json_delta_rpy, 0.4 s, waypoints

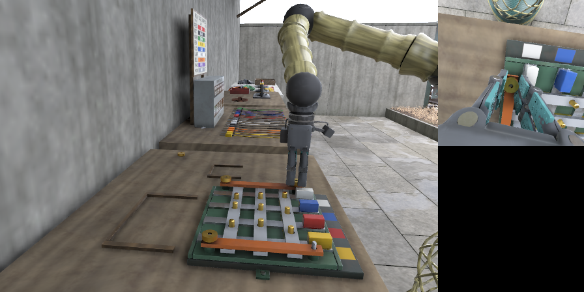R 594 -114 70, 0 -1 -100, 40 91 -1, 25. Base. Camera 907 664 373, -13 -96 -26, -99 13 1

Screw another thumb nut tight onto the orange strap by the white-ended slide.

{"arm": {"position": {"x": -0.9, "y": -0.2, "z": -0.2}, "rotation": {"roll": 0.2, "pitch": -0.5, "yaw": -48.0}, "grip": 0.00}, "base": {"forward": 0.1, "left": 0.0, "turn_left": 0.0}}
